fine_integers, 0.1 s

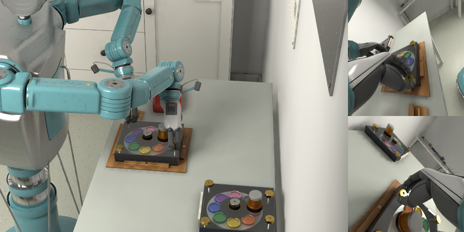R 518 -48 62, 1 1 -100, 7 -100 -1, 20, tips 16 29 124, 24 64 125, 7 65 125. L 350 78 62, -1 0 -100, -53 85 1, 21, tips 15 -28 124, 24 -64 125, 6 -64 125. Base. Camera 690 -1465 1150, -10 82 -57, 99 12 -1
51824,-4768,6193,-31345,-1091,-96,1997,1608,2949,12437,2404,6400,12532,656,6491,12543,34977,7808,6248,8562,-30119,-103,2084,1539,-2802,12423,2355,-6405,12509,646,-6366,12484,0,0,0

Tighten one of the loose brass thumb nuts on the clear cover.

51807,-4767,6293,-30802,-5844,54,2382,1586,2821,12434,2404,6600,12532,656,6791,12543,34879,7813,6248,3881,-31082,-127,270,1639,-4102,12023,2255,-6005,12309,646,-5966,12284,-7,-3,0
